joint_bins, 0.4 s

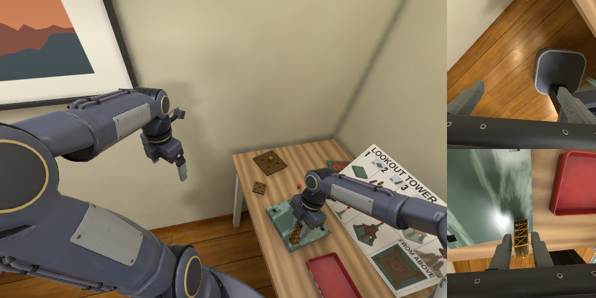R joints -5 67 31 83 -45 71 91, 439 5 96, -27 -6 -96, -53 -82 20, 28. L joints 27 -12 -3 113 -19 70 -25, 263 410 329, 0 0 -100, 0 -100 0, 110. Torso joints 584. Base. Camera 39 48 801, 58 41 -71, 58 -82 0

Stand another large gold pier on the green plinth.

129 106 134 117 142 155 111 74 128 128 128 128 128 128 128 255 128 128 128 128
